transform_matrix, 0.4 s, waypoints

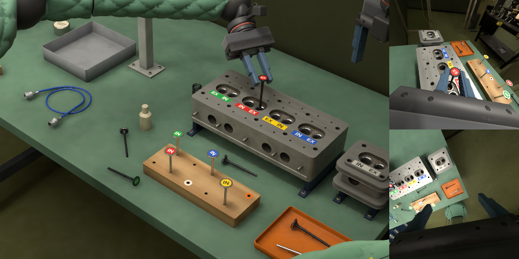R 870 -157 425, 0 0 -100, 0 -100 0, 110. L 936 193 188, -25 -83 -50, -95 30 -2, 23. Camera 31 -675 1040, 49 60 -63, 78 -62 2
right matrix: 1.000 -0.001 -0.001 0.870 -0.001 -1.000 -0.003 -0.157 -0.001 0.003 -1.000 0.425; gripper: 0.110
left matrix: -0.163 -0.953 -0.254 0.936 -0.470 0.301 -0.829 0.193 0.867 -0.016 -0.497 0.188; gripper: 0.023

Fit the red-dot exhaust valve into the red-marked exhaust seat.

right matrix: 1.000 -0.001 -0.003 0.871 -0.001 -1.000 -0.003 -0.157 -0.003 0.003 -1.000 0.425
left matrix: -0.169 -0.953 -0.250 0.937 -0.473 0.301 -0.828 0.194 0.865 -0.022 -0.501 0.166; gripper: 0.001
